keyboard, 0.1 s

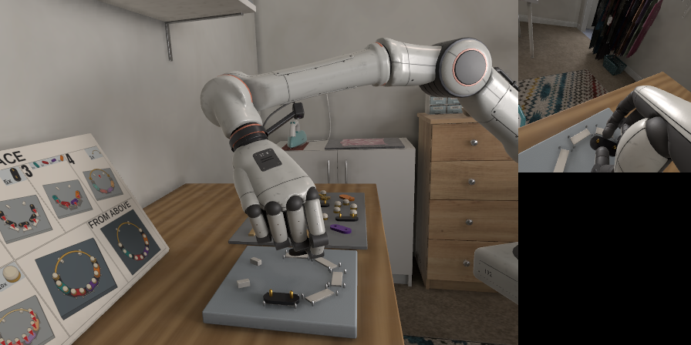R 60 263 569, 20 98 8, 30 2 -95, 8, tips 24 45 155, 25 85 157, 9 64 89, -14 60 80, -31 60 72. Base. Camera 334, -1 22 98, 100 6 0

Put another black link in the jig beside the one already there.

> d3 f6 s13 i1 q2 j1 x8
